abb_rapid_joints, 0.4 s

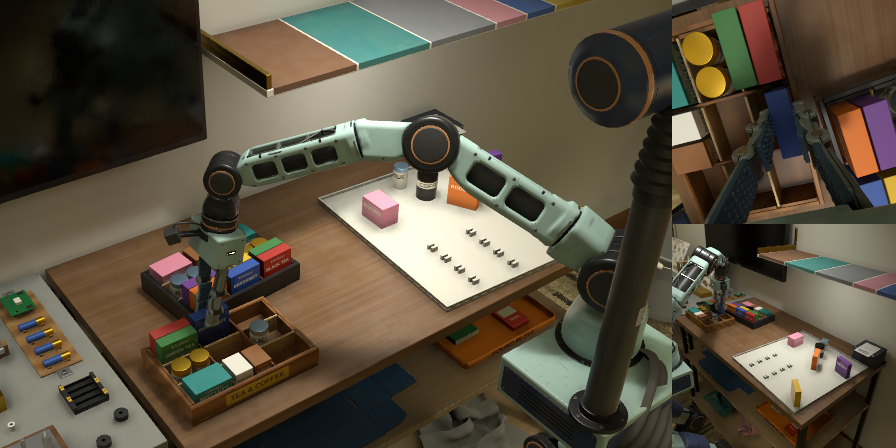R joints -27 60 30 54 -20 63 -41, 534 476 83, 0 18 -98, 100 1 0, 22. Torso joints 251. Base. Camera -628 1072 1163, 66 -50 -56, -59 -81 3
MoveAbsJ [-27.1,59.9,29.7,54.3,-19.7,63.3,-41.3], vmax, fine, tool0;
g_MoveTo 22.2;
Set_torso [250.9];
Set_base [0.0,0.0,0.0];

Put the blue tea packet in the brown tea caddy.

MoveAbsJ [-27.1,59.9,29.7,54.4,-19.7,63.1,-41.3], vmax, fine, tool0;
g_MoveTo 38.7;
